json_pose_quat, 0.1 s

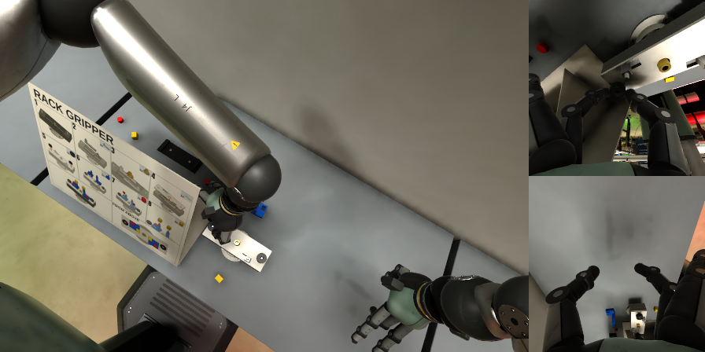R 405 -415 1006, -1 0 -100, -100 1 1, 52, tips 0 -35 145, 23 103 129, 0 34 147, -23 103 129. L 349 -16 946, -26 21 -94, -62 -78 0, 20, tips 0 20 145, 23 -102 129, 0 -18 147, -23 -102 129. Base. Camera 274 -121 1582, 37 10 -93, 51 -85 11
{"right": {"position": [0.405, -0.415, 1.006], "rotation": [0.003, 0.704, -0.710, -0.001], "gripper": 0.052, "thumb": [0.000, -0.035, 0.145], "index": [0.023, 0.103, 0.129], "middle": [0.000, 0.034, 0.147], "ring": [-0.023, 0.103, 0.129]}, "left": {"position": [0.349, -0.016, 0.946], "rotation": [0.056, -0.931, 0.324, 0.159], "gripper": 0.020, "thumb": [0.000, 0.020, 0.145], "index": [0.023, -0.102, 0.129], "middle": [0.000, -0.018, 0.147], "ring": [-0.023, -0.102, 0.129]}, "base": [0.000, 0.000, 0.000]}

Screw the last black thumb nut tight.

{"right": {"thumb": [0.000, -0.036, 0.145]}, "left": {"position": [0.348, -0.017, 0.946], "rotation": [0.062, -0.923, 0.348, 0.154], "gripper": 0.015, "thumb": [0.000, 0.019, 0.145], "middle": [0.000, -0.013, 0.147]}}
